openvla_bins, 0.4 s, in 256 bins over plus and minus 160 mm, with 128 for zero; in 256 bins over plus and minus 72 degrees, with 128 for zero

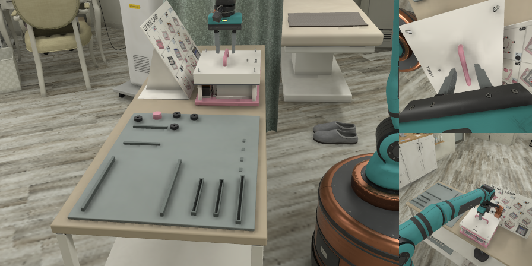R 91 -290 1435, 5 87 48, -99 -2 13, 42. Camera 610, -5 -87 -48

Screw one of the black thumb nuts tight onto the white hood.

102 142 81 126 87 105 98
